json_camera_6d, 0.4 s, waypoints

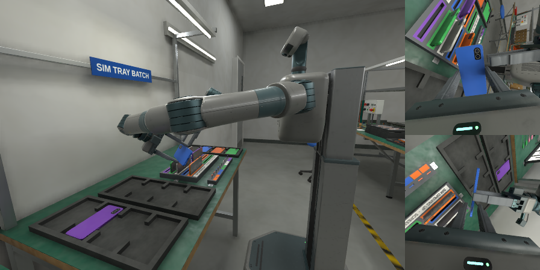R -75 30 879, -50 86 -8, -76 -48 -43, 30. L -102 84 843, 76 48 43, 51 -86 7, 75. Base. Camera 1193, -2 -98 -19
{"right": {"position": [-0.075, 0.030, 0.879], "rotation": [0.405, 0.158, -0.901, -0.764, -0.483, -0.428], "gripper": 0.030}, "left": {"position": [-0.102, 0.084, 0.843], "rotation": [-0.402, -0.162, 0.901, 0.506, -0.860, 0.070], "gripper": 0.075}, "base": [0.000, 0.000, 0.000]}

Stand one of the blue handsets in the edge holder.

{"right": {"position": [-0.093, 0.059, 0.877], "rotation": [0.405, 0.157, -0.901, -0.764, -0.483, -0.428], "gripper": 0.030}, "left": {"position": [-0.102, 0.084, 0.843], "rotation": [-0.402, -0.163, 0.901, 0.505, -0.860, 0.070], "gripper": 0.064}, "base": [0.000, -0.001, 0.000]}
